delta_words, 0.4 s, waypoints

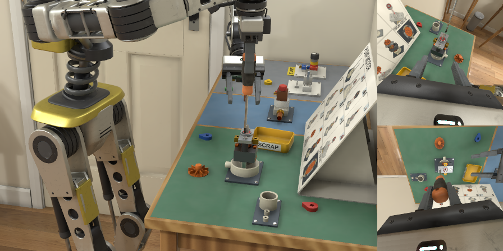R 142 457 1329, 1 100 0, 1 0 100, 32. L 150 598 1469, -1 61 -79, -100 -1 0, 60. Base. Camera 753, 0 42 91, 100 -1 0

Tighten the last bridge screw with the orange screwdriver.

R down 11 away 1 ccw 2 close 10 L right 0 B500500500
